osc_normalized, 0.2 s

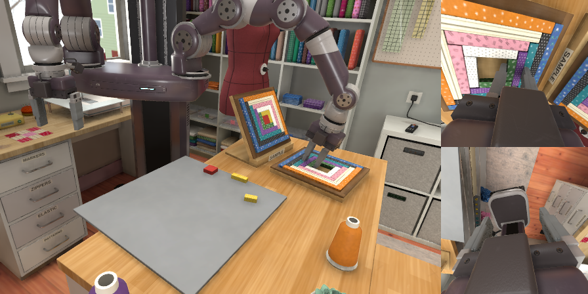R 332 -104 861, 0 0 -100, 0 -100 0, 94. L 138 598 742, -14 -21 -97, -54 -80 25, 31. Base. Camera 967 407 1130, -90 -11 -41, -15 99 5

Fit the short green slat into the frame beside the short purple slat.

[0.000, 0.000, 0.000, 0.000, 0.000, 0.000, -1.00, 0.007, 0.010, 0.006, 0.000, 0.000, 0.000, 0.34, 0.000, 0.000, 0.000]
